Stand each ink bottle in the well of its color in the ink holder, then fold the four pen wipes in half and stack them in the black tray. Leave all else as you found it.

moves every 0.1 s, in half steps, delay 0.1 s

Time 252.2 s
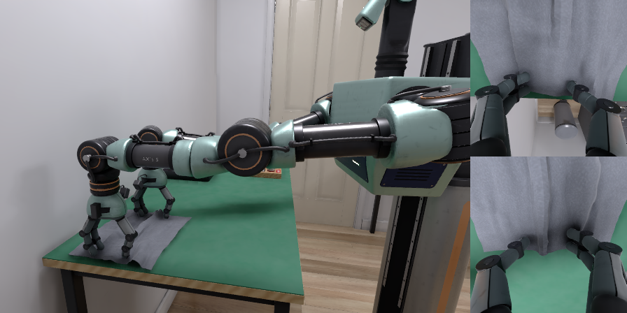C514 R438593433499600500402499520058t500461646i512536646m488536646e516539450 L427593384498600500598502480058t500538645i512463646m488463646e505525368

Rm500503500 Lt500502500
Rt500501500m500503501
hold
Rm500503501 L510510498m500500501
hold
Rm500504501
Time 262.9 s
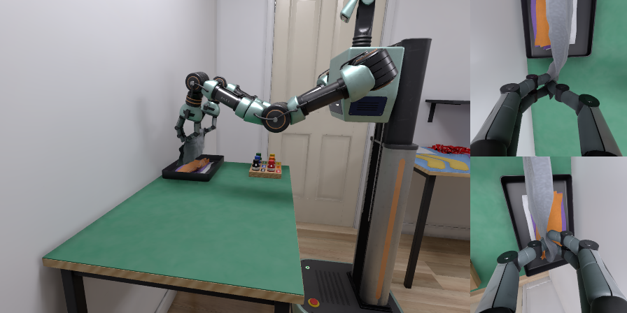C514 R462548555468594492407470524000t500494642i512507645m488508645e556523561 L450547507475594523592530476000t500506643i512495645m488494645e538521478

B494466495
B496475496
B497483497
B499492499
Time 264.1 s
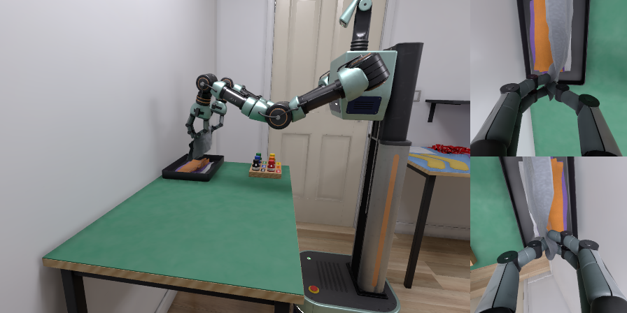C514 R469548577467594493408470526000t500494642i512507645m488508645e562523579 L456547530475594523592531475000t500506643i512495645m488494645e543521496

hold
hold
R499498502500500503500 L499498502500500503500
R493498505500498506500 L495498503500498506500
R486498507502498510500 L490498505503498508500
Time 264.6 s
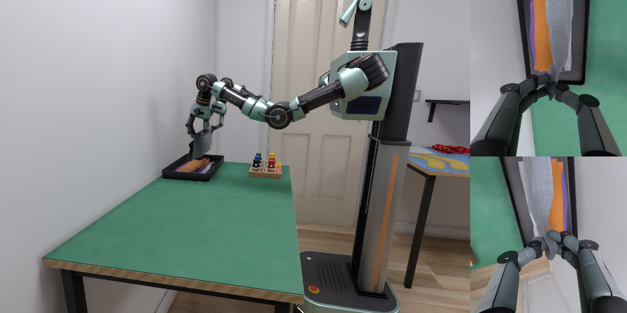C514 R469548577467594493408470526000t500494642i512507645m488508645e562523579 L456547530475594523592531475000t500506643i512495645m488494645e543521496

R482498508504498511500 L486498507504498511500
R475500510504496517500 L479500509505498515500
R468502512504496520500 L475500510506496518500
R466504515504496520500 L474502512506496521500
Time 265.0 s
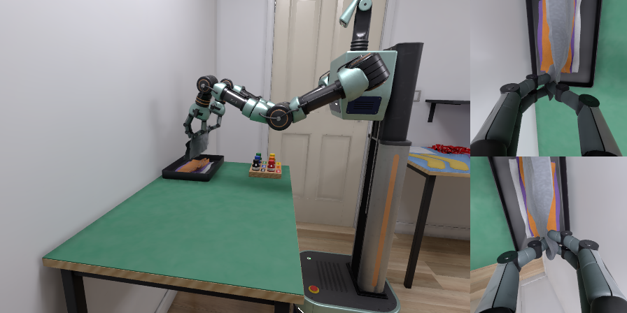C514 R465548578460591494410462523000t500494642i512507645m488508645e562524579 L452548531467591525589538477000t500506643i512495645m488494645e544522496

R464502514503496521500 L473504513506496521500
R464504514504494522500 L471506512506496521500
R465506512504494522500 L472506511506496521500
R467508514503494521500 L475508510506496521500
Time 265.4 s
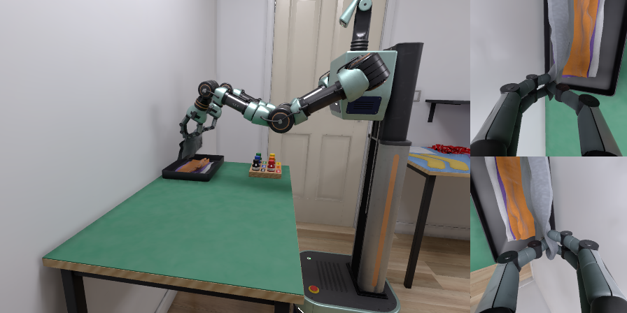C514 R457549581448586495415450520000t500494642i512507645m488508645e563525581 L447548533456585527584550481000t500506643i512495645m488494645e546524497

R467510514503496521500 L475510510506496521500
R468512512503496521500 L472512511504496520500
R470514511503494521500t500517491 L475516510504496520500
R468518512504494520500 L475518510504496520500
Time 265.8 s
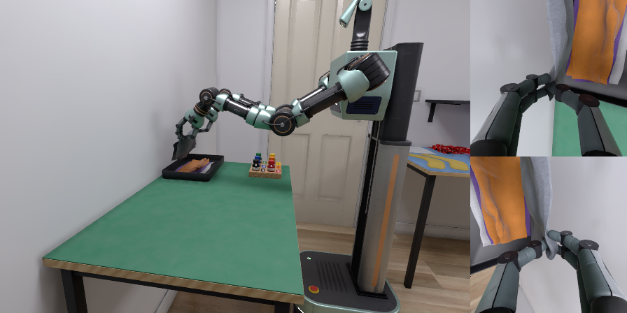C514 R449551584437577495423438515000t500494642i512507645m488508645e564527583 L440551536443577529577562485000t500506643i512495645m488494645e548527497

R468522512503496518500 L477522509504496520500
R470522511501496520500m500485493 L477524509506496518500
R474524509501494517500 L481524507504498517500
R481520507501496514500 L483520507504498514500
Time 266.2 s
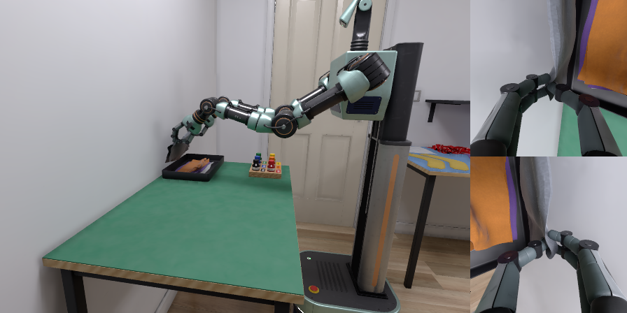C514 R441556586426567493433427511000t500494642i512507645m488508645e564527586 L433556538431567529567573489000t500506643i512495645m488494645e549529498

R483516507502498513500t500517490 L488518505502498513500
R489514504502498510500 L492512503502498510500
R495508503500498506500 L496508502
R499502502 L499502502500500503500
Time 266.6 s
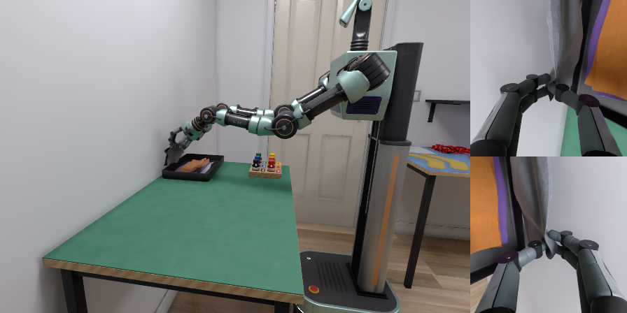C514 R437560588421561492439421509000t500494642i512507645m488508645e563526588 L430560539426560530561579491000t500506643i512495645m488494645e550530498

hold
hold
hold
hold
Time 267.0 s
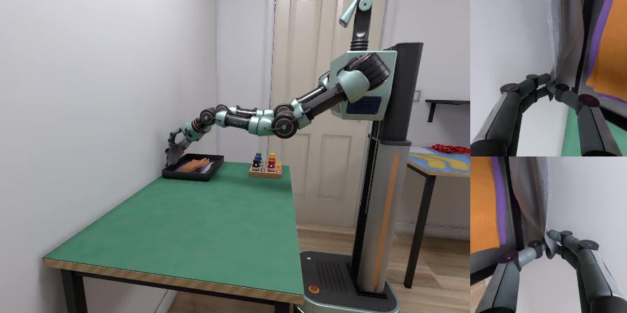C514 R436561588420559492440420508000t500494642i512507645m488508645e563526588 L429561540425559530560580492000t500506643i512495645m488494645e550529498

hold
hold
R504498498 L504500498
R507502498 L507502498
R510506498 L510506498
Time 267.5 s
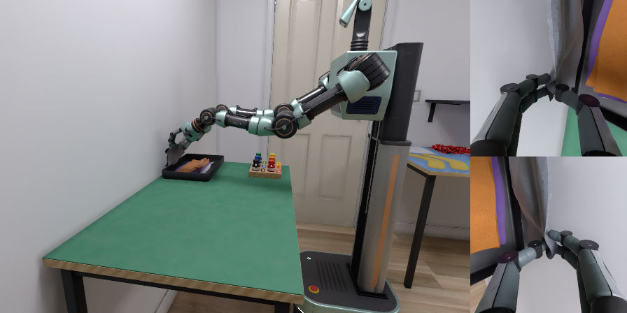C514 R436561588420559492440420508000t500494642i512507645m488508645e563526588 L429561540425559530560580492000t500506643i512495645m488494645e550529498

R513508498 L513508498
R515512497499498502500 L514512496
R517514496 L515514497502500501500
R518516497 L518516497
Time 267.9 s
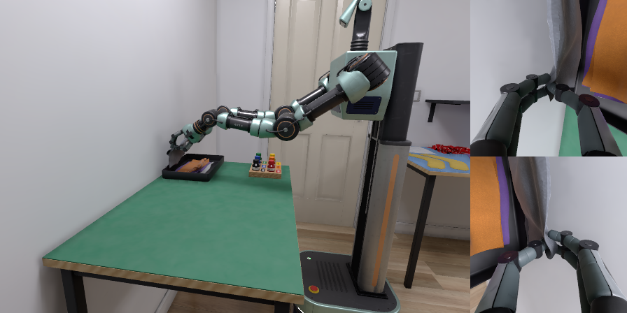C514 R438563588420559491440420508000t500494642i512507645m488508645e565529588 L431563539425559530560580492000t500506643i512495645m488494645e552532498

R520518496 L521520497
R522520496 L522520496
R522520496 L522520496501502498500
R524518497499498502500 L524518494
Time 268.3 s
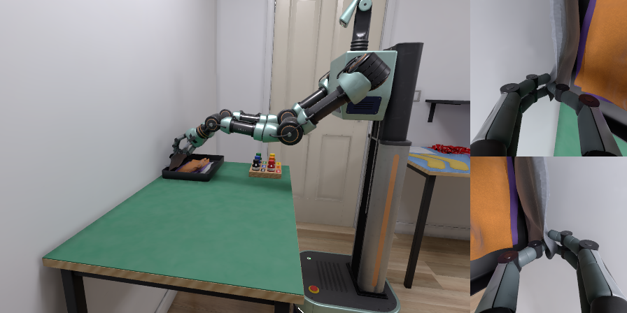C514 R441567587420559491440420508000t500494642i512507645m488508645e568533587 L435567539425559530559580492000t500506643i512495645m488494645e555536497

R525516495 L524516494
R525516495 L525516495
R525514495498498499500 L525514495501502498500
R525512495 L526514494
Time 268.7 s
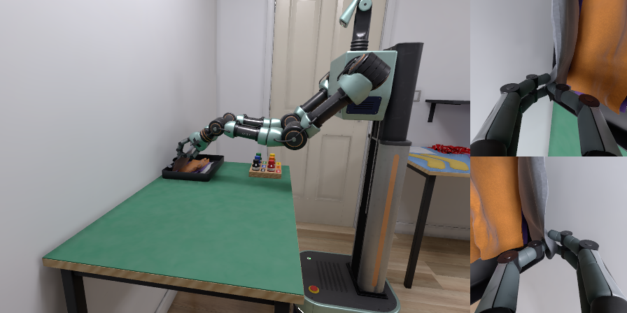C514 R446571586420559490441420508000t500494642i512507645m488508645e573538586 L439571538425559531560580492000t500506643i512495645m488494645e560540497

R527512497500498497500 L525512493501502498500
R526512494500498497500 L525512495501502498500
R526512494497498497500 L526512494503502497500
R525512495497498497500 L525510495503502497500
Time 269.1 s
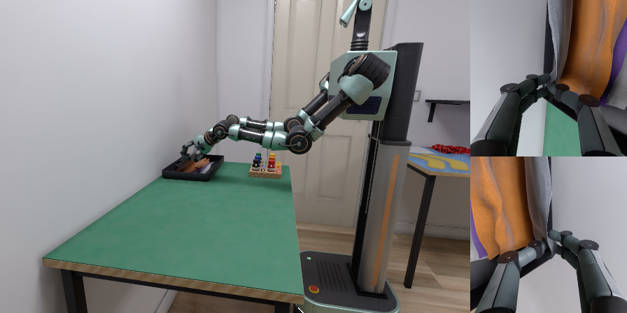C514 R451574585421560488439421508000t500494642i512507645m488508645e577542585 L444575537427560533561579492000t500506643i512495645m488494645e564544496

R527510497498498499500 L526510494500502497500
R525510495498498499500 L525510495500502497500
R522508496498498499500 L522508496
R518504497 L518506497501500498500
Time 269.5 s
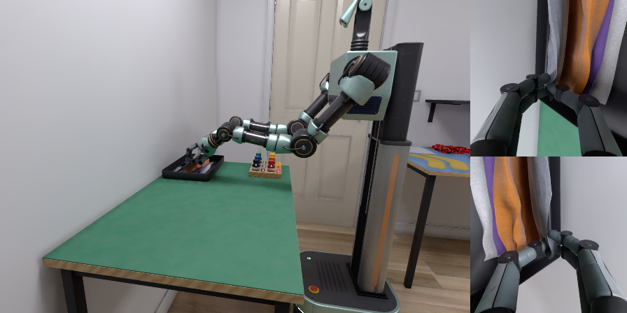C514 R456577584422561486438422508000t500494642i512507645m488508645e581546585 L449577536429561534562578491000t500506643i512495645m488494645e568547495

R515502497500500497500 L515502497501500498500
R513502498 L511500499
R510500498 L510500498500500497500
hold
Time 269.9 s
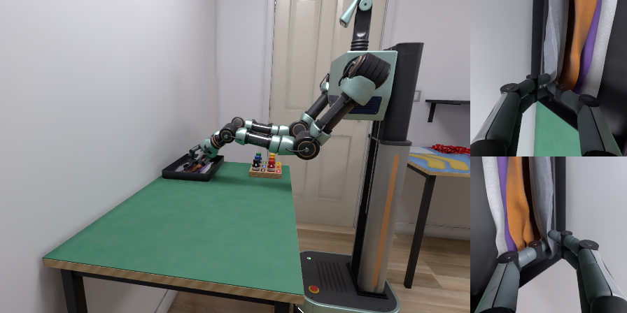C514 R459578584423562485437423508000t500494642i512507645m488508645e583547584 L452578535429562535563577492000t500506643i512495645m488494645e571549495

hold
hold
hold
L503496500
R503494500t500511493i500490495m500490495 L503494500t500488493i500510495m500509495
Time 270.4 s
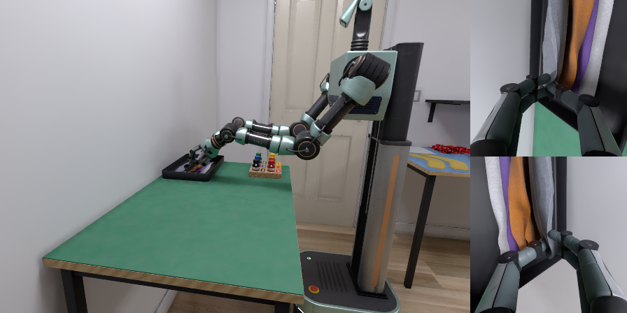C514 R459579584423562485437423508000t500494642i512507645m488508645e584548584 L453579535430563534564576492000t500506643i512495645m488494645e571549495

R503492500t500493500i500507500m500506500 L503492500t500506500i500492500m500492500
R501492498t500476503i500522502m500521502 L501492498t500524503i500478502m500478502
R501492498t500472503i500524502m500525502 L501492498t500528503i500477502m500476502
R500490500t500477503i500521502 L501492498t500523502i500478501m500479501
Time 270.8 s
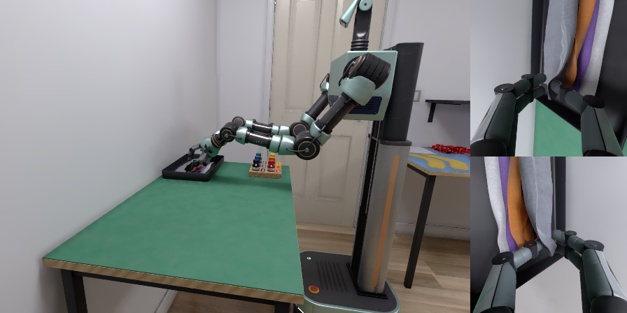C514 R459578584423562485437423508020t500482644i512518646m488519646e584548584 L453578535430562534564576492018t500518645i512483646m488482646e571549495

R502492501t500489501 L503492500t500510500i500488500m500489500
R503492500t500497500i500505500 L502492501
R504494501 L503494500
hold
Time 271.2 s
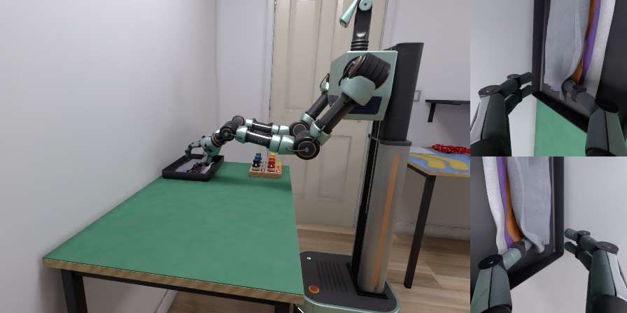C514 R459576584423562485437423508050t500466645i512533647m488533646e583548584 L453576535430562534564576492049t500534645i512468646m488468646e571549495

R506496502498500499500 L504496495
R509494502500500497500 L505494494500502497500
R509492502500500494500 L507492492498502496500
R510490504500502494500 L508490491498500496500
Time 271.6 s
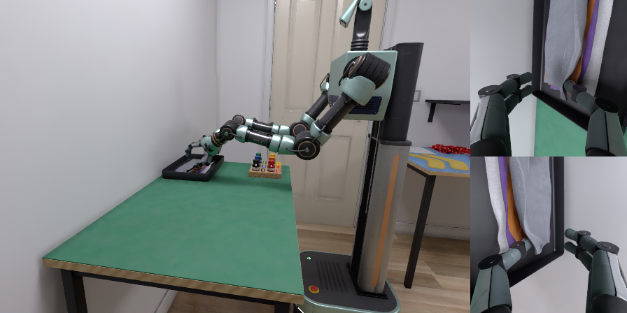C514 R460576584424563485436424509050t500466645i512533647m488533646e584548584 L453576535431563535565576492049t500534645i512467646m488467646e571549495

R510488506498502493500 L509490489498500493500
R513488506499502492500 L511488491498500490500
R513484506498502490500 L509484489498500490500
R513484506499502489500 L510484488498500490500
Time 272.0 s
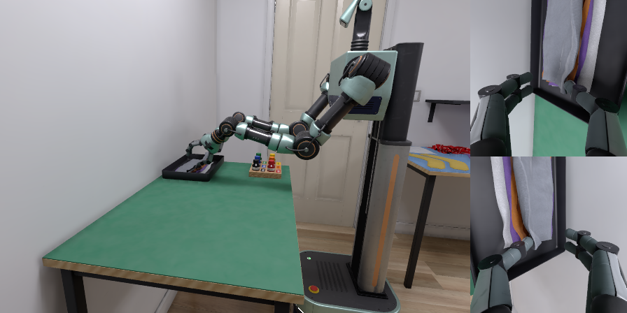C514 R462574586427567486431428510050t500466645i512533647m488533646e583547584 L455574533434568534569572490049t500534645i512467646m488467646e570549494

R513484506499502486500 L510484488496502489500
R513484506499502486500 L512486489496502486500
R515484507497502485500 L512484489495500485500
R515484507499502483500 L512482489494498482500
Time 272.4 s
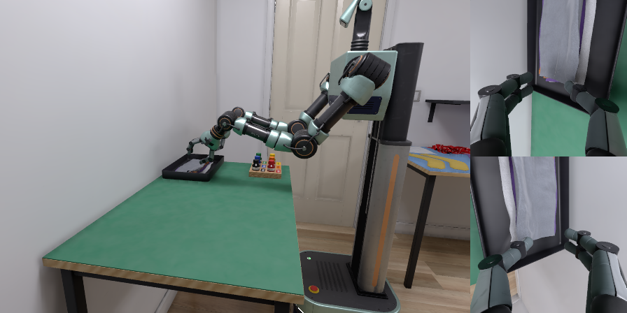C514 R465571587434574486425435512050t500466645i512533647m488533646e581546585 L457572530441574533575565488049t500534645i512467646m488467646e568548494

R516480506500504482500 L512478489494498482500
R516480506501504480500 L510480488494500482500
R515474505500504479500 L510476488493500481500
R512472505501502477500 L509472489491500479500
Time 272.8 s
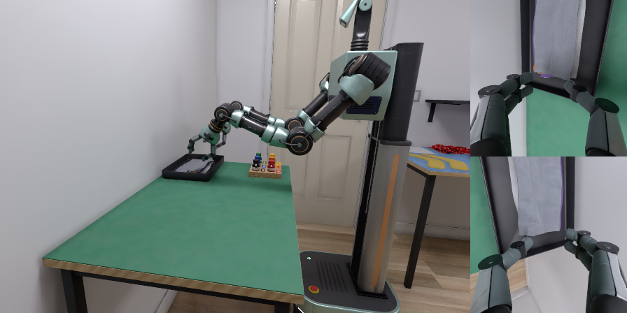C514 R468568589444582487417446514050t500466645i512533647m488533646e577543586 L459568528451582529583554486049t500534645i512467646m488467646e563544494

R510468506501502477500 L508468491491500479500
R512464505501504477500 L508464491493498478500
R510464504501504477500 L507464492491498479500
R509466502500502479500 L507466495493500481500
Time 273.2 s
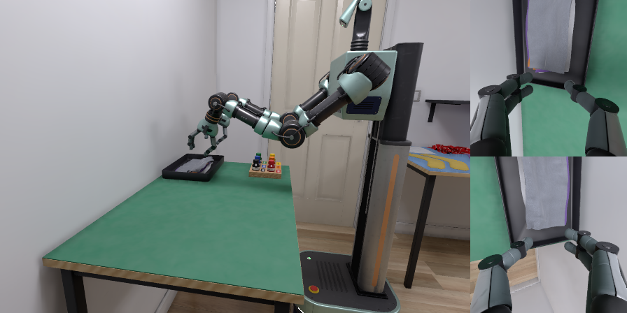C514 R470562590458590489410460516050t500466645i512533647m488533646e571536587 L461562526464590524590540484049t500534645i512467646m488467646e556538494

R506470502500502482500 L507470495493500483500
R506474502502502486500 L504474495493500486500
R504480501502500489500 L504480498495500490500
R504486501501500493500 L504484498497500492500
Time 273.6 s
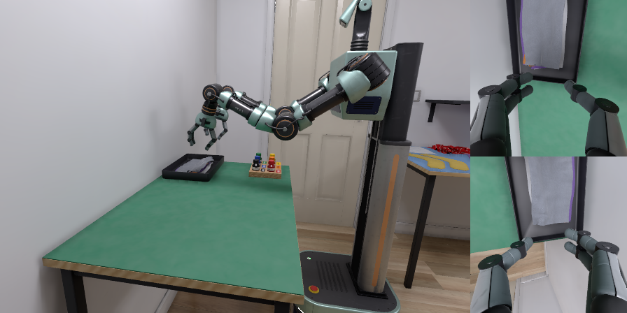C514 R471556590469595491406471517050t500466645i512533647m488533646e565529588 L462556525474595519594529483049t500534645i512467646m488467646e550531495

R504492501
hold
hold
hold
R509494502t500491500i500509500m500508500 L505494494500500503500t500509500i500491500m500491500
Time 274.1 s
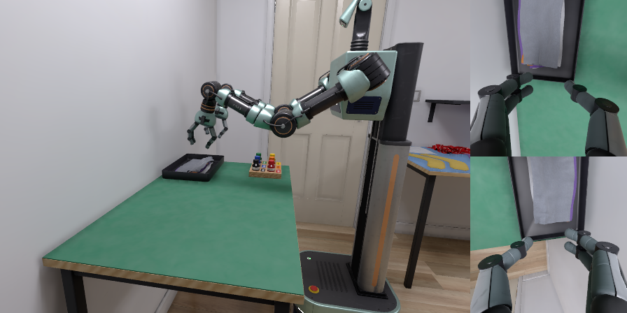C514 R472555591472595491405473517050t500466645i512533647m488533646e563526589 L462555525477596518595526482049t500534645i512467646m488467646e548528495

R513488506500500503500t500483500i500517500m500517500 L509490489502500504500t500517500i500483500m500483500
R522482511500500506500t500477500i500524500m500524500 L516484482502500507500t500523500i500476500m500476500
R529478515501500508500t500475500i500526500m500523500 L518478476501500508500t500527500i500477500m500477500
R534474519504500511500t500476501i500525500m500525500 L522472469501500511500t500525500i500474500m500474500
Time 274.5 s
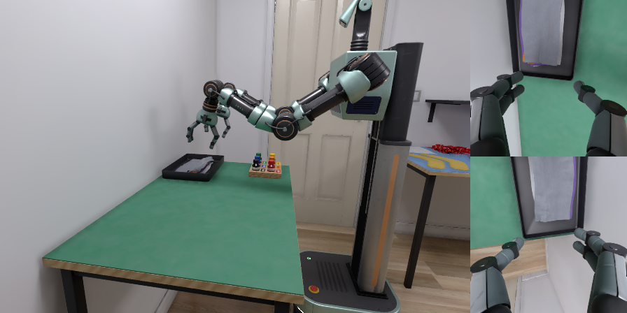C514 R474553592469595491406471517088t500447646i512552647m488552647e565529589 L464553522473595519594530483087t500553646i512448647m488449647e549531494

R537472521504500511500t500484501 L524470466502500513500t500516500i500482500m500482500
R539470523502500513500i500509499m500511499 L526470464502498513500i500489499m500489499
R540468524502500513500t500494499 L526470464502498513500t500505500
R540468524502500513500t500497499 L526470464502500513500t500503500i500499500m500499500
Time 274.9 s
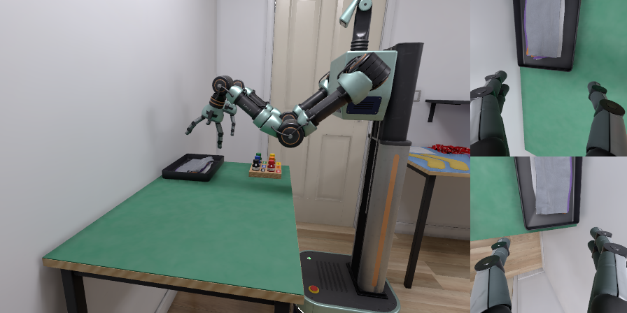C514 R481548596462592493408463516126t500428647i512573647m488573647e570536590 L468548516466592520591537483126t500573646i512427647m488427647e554537491

R540468524502502513500m500501500 L526470464502500513500
R541470523502500513500 L526470464502500513500
R540472521502500513500 L524470466502500513500t500499500
R535474520502500510500 L522472469504500511500
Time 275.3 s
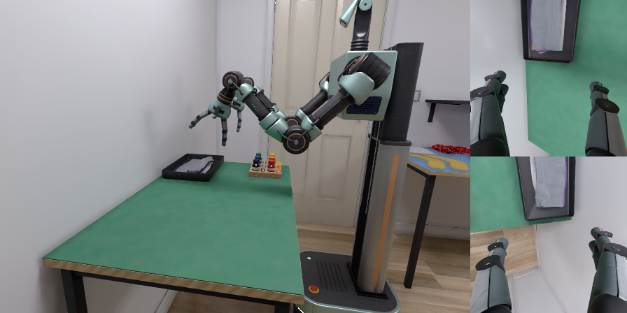C514 R489541602452588494413453516126t500425646i512574647m488574646e576541594 L473541508457587522587547485126t500576646i512426647m488426647e557542486

R530476518502500510500 L519476472502500510500
R522480514502500507500 L514482478502500507500
R515486510 L510488485
R509492505500500503500 L505492494500500503500
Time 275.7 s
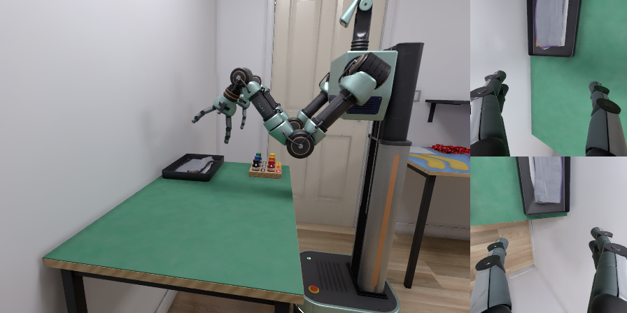C514 R495537605447585496416448515126t500425646i512574647m488574646e580544598 L476537503451584523584553485126t500575646i512426647m488426647e559545480

R504498501
hold
L503498500
hold
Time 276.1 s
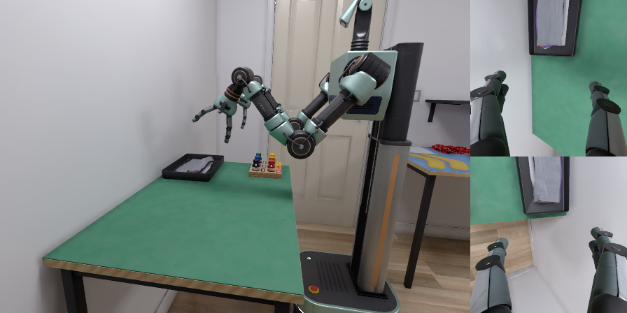C514 R495536606446584496416447515126t500425646i512574647m488574647e581545599 L477537502450584523583553485126t500575646i512426647m488426647e560545479

hold
hold
hold
hold
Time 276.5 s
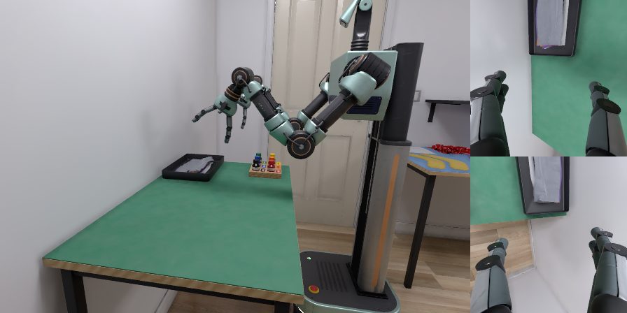C514 R495536606446584496416447515126t500425646i512574647m488574646e581545599 L477537502450584523583553485126t500575646i512426647m488426647e560545479

hold
hold
hold
hold
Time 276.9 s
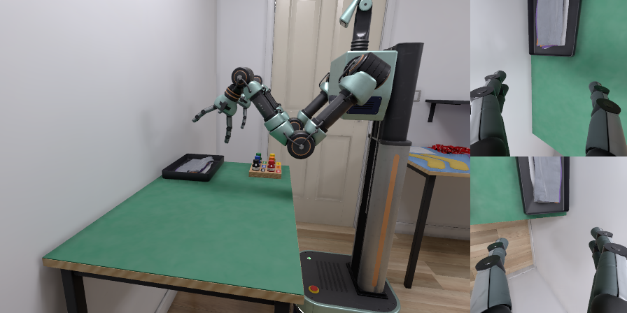C514 R495536606446584496416447515126t500425646i512574647m488574647e581545599 L477537502450584523583553485126t500575646i512426647m488426647e560545479

done
